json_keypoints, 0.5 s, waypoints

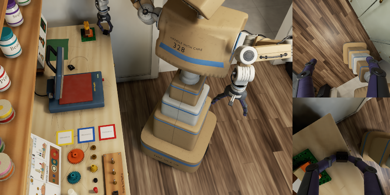R -103 -656 24, 0 0 -100, -8 100 0, 29, tips 0 -21 147, 0 24 147. L 351 279 273, 0 0 -100, 0 -100 0, 126, tips 0 75 146, 0 -74 147. Base. Camera 1201 250 1356, -55 -25 -80, -43 90 1
{"right": {"points": [-103.6, -656.3, 143.6, -101.1, -680.4, 23.5, -105.2, -631.8, 23.6], "thumb": [0.0, -21.1, 146.6], "index": [0.0, 24.3, 146.6]}, "left": {"points": [351.1, 278.4, 392.6, 350.9, 205.5, 272.5, 350.9, 351.6, 272.6], "thumb": [0.0, 74.6, 146.0], "index": [0.0, -74.0, 146.6]}, "base": [0.0, 0.0, 0.000]}

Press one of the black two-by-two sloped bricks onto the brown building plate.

{"right": {"points": [-100.2, -661.8, 174.9, -97.9, -676.0, 54.8, -102.1, -646.6, 54.9], "thumb": [0.0, 9.3, 131.0], "index": [0.0, -19.6, 122.3]}, "left": {"points": [351.0, 278.3, 392.5, 350.8, 205.5, 272.4, 350.8, 351.6, 272.6]}, "base": [0.0, 0.1, 0.000]}
